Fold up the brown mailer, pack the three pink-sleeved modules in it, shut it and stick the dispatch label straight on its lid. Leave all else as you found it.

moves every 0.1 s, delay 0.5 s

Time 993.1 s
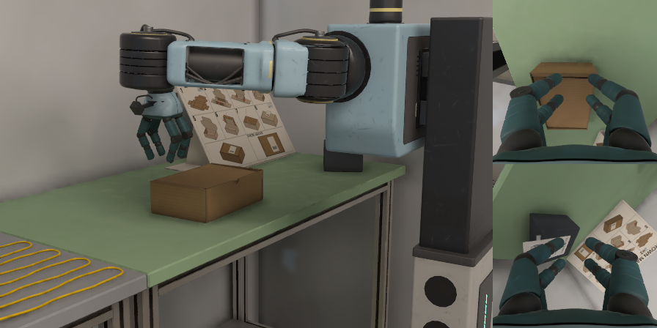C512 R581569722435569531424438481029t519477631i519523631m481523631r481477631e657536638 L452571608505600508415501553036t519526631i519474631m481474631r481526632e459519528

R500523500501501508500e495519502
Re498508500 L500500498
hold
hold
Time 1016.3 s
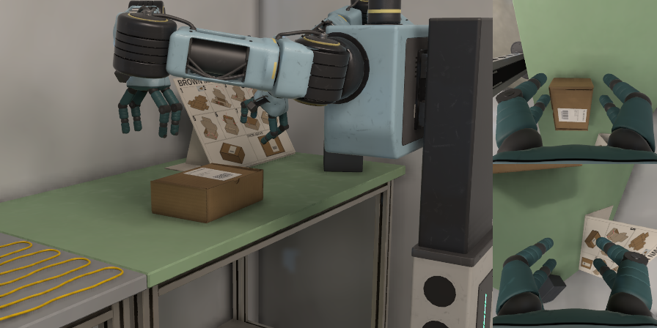C512 R505567673469574559433439542060t518462631i519538631m481537631r481462631e576497688 L449556593500600500415500553079t519548631i519452631m481452631r481548631e460512518

hold
hold
hold
hold
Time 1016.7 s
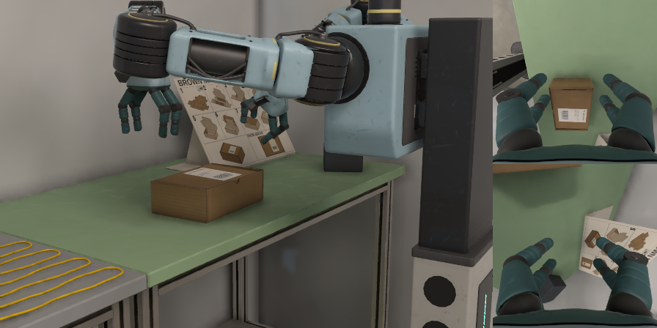C512 R505567673469574559433439542060t518462631i519538631m481537631r481462631e576497688 L449556593500600500415500553079t519548631i519452631m481452631r481548631e460512518

hold
hold
hold
hold
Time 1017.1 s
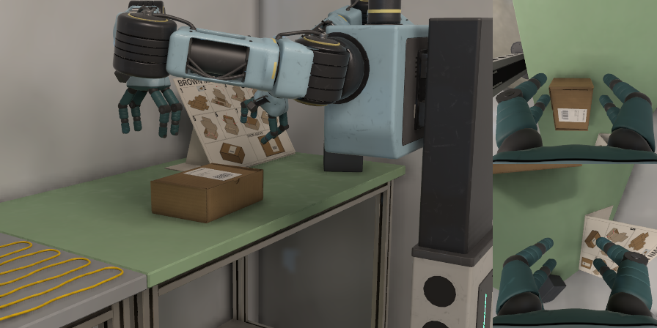C512 R505567673469574559433439542060t518462631i519538631m481537631r481462631e576497688 L449556593500600500415500553079t519548631i519452631m481452631r481548631e460512518

done
